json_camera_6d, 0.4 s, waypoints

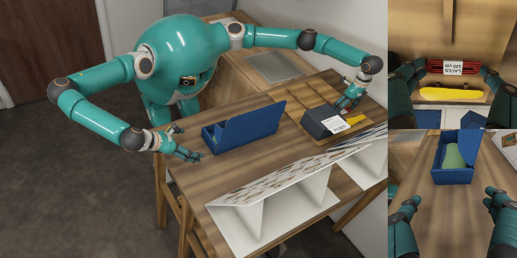R -16 52 1027, 71 9 70, 47 68 -56, 116, tips 0 -67 146, 12 66 147, -12 66 147. L 647 -81 1248, -7 67 74, 89 -29 34, 98, tips 0 59 146, 12 -57 146, -12 -56 147. Base. Camera 1716, 7 -66 -74
{"right": {"position": [-0.016, 0.052, 1.027], "rotation": [0.525, -0.727, -0.442, 0.472, 0.681, -0.560], "gripper": 0.116, "thumb": [0.000, -0.067, 0.146], "index": [0.012, 0.066, 0.147], "middle": [-0.012, 0.066, 0.147]}, "left": {"position": [0.647, -0.081, 1.248], "rotation": [-0.443, -0.685, 0.578, 0.894, -0.289, 0.343], "gripper": 0.098, "thumb": [0.000, 0.059, 0.146], "index": [0.012, -0.057, 0.146], "middle": [-0.012, -0.056, 0.147]}, "base": [0.000, 0.000, 0.000]}

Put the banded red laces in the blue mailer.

{"right": {"position": [-0.016, 0.053, 1.027], "rotation": [0.526, -0.727, -0.442, 0.471, 0.681, -0.560], "gripper": 0.116, "thumb": [0.000, -0.067, 0.146], "index": [0.012, 0.066, 0.147], "middle": [-0.012, 0.066, 0.147]}, "left": {"position": [0.642, -0.113, 1.227], "rotation": [-0.443, -0.687, 0.576, 0.894, -0.292, 0.340], "gripper": 0.080, "thumb": [0.000, 0.049, 0.147], "index": [0.012, -0.046, 0.147], "middle": [-0.012, -0.046, 0.148]}, "base": [0.000, 0.000, 0.000]}
